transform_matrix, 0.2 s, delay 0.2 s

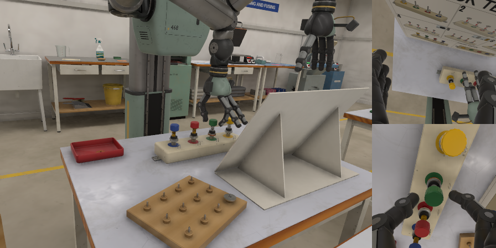R 409 -79 110, 0 0 -100, 98 21 0, 43, tips 0 -31 145, 23 104 128, 0 30 147, -23 104 128. L 620 94 312, 0 0 -100, 0 -100 0, 126, tips 0 76 145, 23 -74 147, 0 -74 147, -23 -74 147. Base. Camera 982 -713 357, -71 63 -30, 65 76 7
right matrix: -0.211 0.977 0.001 0.409 0.977 0.211 0.001 -0.079 0.001 0.001 -1.000 0.110; gripper: 0.043; thumb: 0.000 -0.031 0.145; index: 0.023 0.104 0.128; middle: 0.000 0.030 0.147; ring: -0.023 0.104 0.128
left matrix: 1.000 0.000 -0.002 0.620 0.000 -1.000 0.001 0.094 -0.002 -0.001 -1.000 0.312; gripper: 0.126; thumb: 0.000 0.076 0.145; index: 0.023 -0.074 0.147; middle: 0.000 -0.074 0.147; ring: -0.023 -0.074 0.147
base: 0.000 0.000 0.000

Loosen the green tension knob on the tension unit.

right matrix: -0.211 0.978 0.001 0.409 0.978 0.211 0.002 -0.079 0.002 0.002 -1.000 0.109; gripper: 0.026; thumb: 0.000 -0.018 0.145; index: 0.023 0.104 0.129; middle: 0.000 0.018 0.147; ring: -0.023 0.104 0.129
left matrix: 1.000 0.000 -0.001 0.620 0.000 -1.000 0.001 0.094 -0.001 -0.001 -1.000 0.312
